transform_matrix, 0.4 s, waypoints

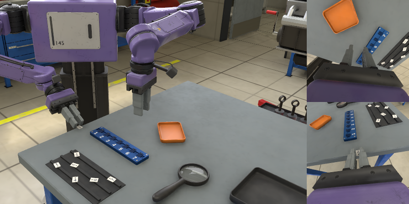R 470 32 15, 67 56 -49, 64 -77 0, 14. L 560 241 110, 0 0 -100, 84 -55 0, 30. Camera 1406 180 564, -89 10 -45, 10 99 3
right matrix: 0.377 0.643 0.666 0.470 0.312 -0.766 0.562 0.032 0.872 -0.004 -0.490 0.015; gripper: 0.014
left matrix: 0.548 0.836 -0.002 0.560 0.836 -0.548 -0.003 0.241 -0.003 -0.001 -1.000 0.110; gripper: 0.030

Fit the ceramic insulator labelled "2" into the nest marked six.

right matrix: 0.383 0.630 0.675 0.472 0.306 -0.777 0.551 0.033 0.872 -0.004 -0.490 0.031; gripper: 0.011
left matrix: 0.677 0.736 -0.003 0.561 0.736 -0.677 -0.002 0.199 -0.004 0.000 -1.000 0.100
